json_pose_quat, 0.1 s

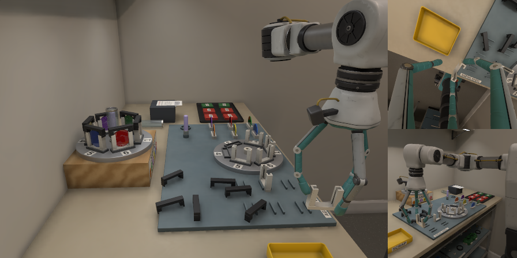R 420 165 119, 0 0 -100, -8 -100 0, 64, tips 0 -37 200, 34 20 200, -34 20 200. Base. Camera 679 570 414, -2 -93 -37, -100 2 0
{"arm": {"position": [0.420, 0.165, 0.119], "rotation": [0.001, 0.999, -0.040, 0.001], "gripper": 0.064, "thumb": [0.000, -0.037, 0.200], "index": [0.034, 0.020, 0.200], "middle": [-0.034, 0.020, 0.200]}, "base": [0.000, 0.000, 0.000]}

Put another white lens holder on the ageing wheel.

{"arm": {"position": [0.430, 0.137, 0.125], "rotation": [0.008, 0.973, -0.230, -0.006], "gripper": 0.048, "index": [0.028, 0.018, 0.199], "middle": [-0.029, 0.017, 0.199]}}
